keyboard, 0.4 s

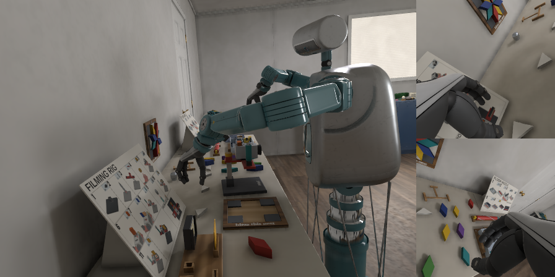R 235 168 1450, -1 100 0, -59 0 81, 31, tips 15 24 124, 24 69 126, 7 70 125. L -80 326 912, 0 100 -1, 87 0 -50, 52, tips 15 -13 124, 24 -80 125, 6 -80 125. Base. Camera 454, -2 19 98, 100 8 0

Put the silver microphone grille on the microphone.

B 13 23 -13.5
